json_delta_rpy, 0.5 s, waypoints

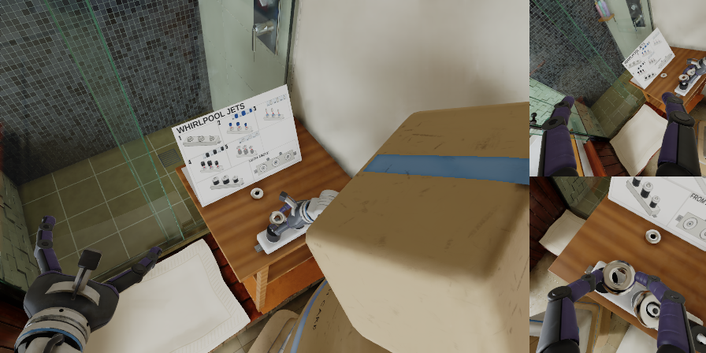R 328 -254 117, 57 4 -82, 9 -100 1, 45, tips 0 -29 145, 0 32 146. L 404 138 583, 58 -65 -49, -81 -41 -42, 126, tips 0 75 146, 0 -74 147. Base. Camera 114 178 1036, 30 -48 -82, -82 -57 3

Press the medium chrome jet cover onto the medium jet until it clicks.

{"right": {"position": {"x": -7.0, "y": 24.3, "z": -12.0}, "rotation": {"roll": 0.1, "pitch": 0.0, "yaw": 3.8}, "grip": 0.24, "thumb": {"thumb_x": 0.0, "thumb_y": 30.6, "thumb_z": -12.4}, "index": {"index_x": 0.0, "index_y": -44.4, "index_z": -19.6}}, "left": {"position": {"x": -0.4, "y": -0.6, "z": 0.0}, "rotation": {"roll": 0.0, "pitch": -0.1, "yaw": 0.0}}, "base": {"forward": 0.1, "left": -0.1, "turn_left": 0.1}}
